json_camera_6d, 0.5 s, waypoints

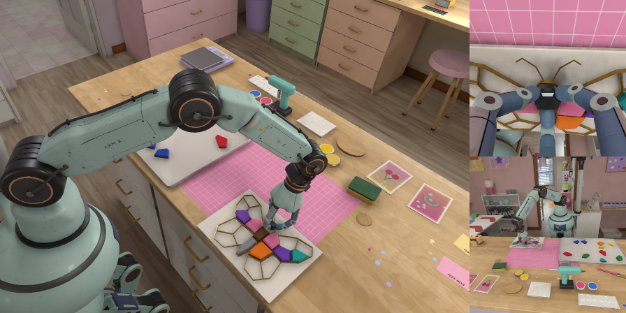R 114 198 1007, -31 78 55, 22 62 -75, 22, tips 0 -19 146, 16 10 146, -17 10 146. Base. Camera 891, 2 -70 -71
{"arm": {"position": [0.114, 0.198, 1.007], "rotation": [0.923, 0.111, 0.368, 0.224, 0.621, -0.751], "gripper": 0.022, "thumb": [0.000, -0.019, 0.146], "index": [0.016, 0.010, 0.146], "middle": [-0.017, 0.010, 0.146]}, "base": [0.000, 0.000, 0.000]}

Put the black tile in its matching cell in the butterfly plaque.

{"arm": {"position": [0.113, 0.203, 1.012], "rotation": [0.922, 0.114, 0.370, 0.223, 0.626, -0.748], "gripper": 0.008, "thumb": [0.000, -0.013, 0.144], "index": [0.009, 0.005, 0.143], "middle": [-0.010, 0.005, 0.143]}, "base": [0.000, 0.000, 0.000]}
